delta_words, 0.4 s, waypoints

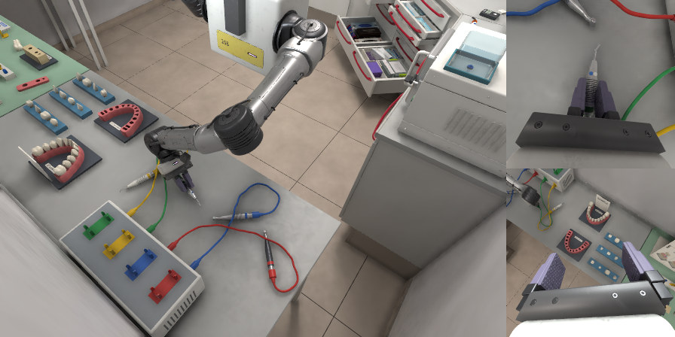R -592 394 1094, -8 67 -74, -98 -19 -7, 94. L -211 846 587, 45 71 -54, -77 0 -64, 18. Base. Camera 1688, 1 79 62, 100 -1 0

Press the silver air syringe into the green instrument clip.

R near 1 L left 44 up 78 near 36 cw 22 close 17 B500500500
